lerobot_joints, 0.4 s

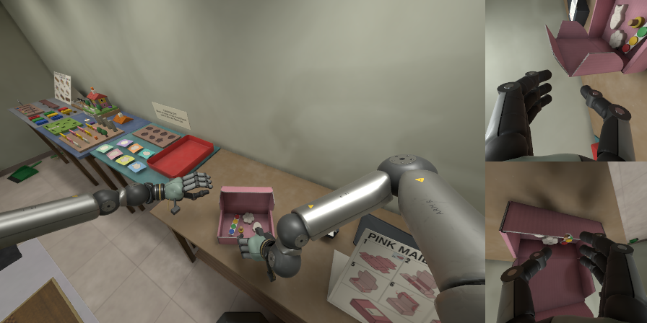R joints 84 27 -119 135 -52 -61 68, 399 -32 111, 53 29 -80, -42 91 5, 44, tips 0 -33 144, 23 30 146, 0 29 146, -23 30 146. L joints 71 70 -102 108 1 27 58, 545 143 237, 34 -91 -25, 1 27 -96, 46, tips 0 33 145, 23 -31 146, 0 -31 146, -23 -31 146. Torso joints 798. Base. Head 0 41. Camera 139 2 732, 75 0 -66, 0 -100 0
{"right_j1.pos": 83.9, "right_j2.pos": 27.0, "right_j3.pos": -118.9, "right_j4.pos": 134.7, "right_j5.pos": -52.1, "right_j6.pos": -61.0, "right_j7.pos": 67.7, "right_grip.pos": 35, "right_thumb_x.pos": 0.0, "right_thumb_y.pos": -32.6, "right_thumb_z.pos": 144.5, "right_index_x.pos": 23.0, "right_index_y.pos": 29.6, "right_index_z.pos": 146.3, "right_middle_x.pos": 0.0, "right_middle_y.pos": 29.5, "right_middle_z.pos": 146.2, "right_ring_x.pos": -23.0, "right_ring_y.pos": 29.7, "right_ring_z.pos": 146.5, "left_j1.pos": 71.2, "left_j2.pos": 69.8, "left_j3.pos": -102.0, "left_j4.pos": 108.5, "left_j5.pos": 1.0, "left_j6.pos": 26.9, "left_j7.pos": 57.9, "left_grip.pos": 36, "left_thumb_x.pos": 0.0, "left_thumb_y.pos": 32.6, "left_thumb_z.pos": 144.7, "left_index_x.pos": 23.0, "left_index_y.pos": -31.1, "left_index_z.pos": 146.2, "left_middle_x.pos": 0.0, "left_middle_y.pos": -31.1, "left_middle_z.pos": 146.2, "left_ring_x.pos": -23.0, "left_ring_y.pos": -30.8, "left_ring_z.pos": 146.2, "t1.pos": 797.8, "forward.pos": 0.0, "left.pos": 0.0, "turn_left.pos": 0.0, "pan.pos": 0.0, "tilt.pos": 41.4}

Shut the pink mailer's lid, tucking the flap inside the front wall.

{"right_j1.pos": 83.8, "right_j2.pos": 27.0, "right_j3.pos": -119.0, "right_j4.pos": 134.7, "right_j5.pos": -51.8, "right_j6.pos": -61.1, "right_j7.pos": 67.4, "right_grip.pos": 35, "right_thumb_x.pos": 0.0, "right_thumb_y.pos": -32.2, "right_thumb_z.pos": 144.4, "right_index_x.pos": 23.0, "right_index_y.pos": 30.5, "right_index_z.pos": 146.2, "right_middle_x.pos": 0.0, "right_middle_y.pos": 29.9, "right_middle_z.pos": 146.0, "right_ring_x.pos": -23.0, "right_ring_y.pos": 30.4, "right_ring_z.pos": 146.3, "left_j1.pos": 82.5, "left_j2.pos": 59.1, "left_j3.pos": -109.2, "left_j4.pos": 91.3, "left_j5.pos": -8.1, "left_j6.pos": 48.0, "left_j7.pos": 36.0, "left_grip.pos": 37, "left_thumb_x.pos": 0.0, "left_thumb_y.pos": 33.5, "left_thumb_z.pos": 144.5, "left_index_x.pos": 23.0, "left_index_y.pos": -31.2, "left_index_z.pos": 146.2, "left_middle_x.pos": 0.0, "left_middle_y.pos": -31.2, "left_middle_z.pos": 146.2, "left_ring_x.pos": -23.0, "left_ring_y.pos": -31.6, "left_ring_z.pos": 146.0, "t1.pos": 798.4, "forward.pos": 0.0, "left.pos": -0.1, "turn_left.pos": 0.0, "pan.pos": 0.0, "tilt.pos": 41.5}
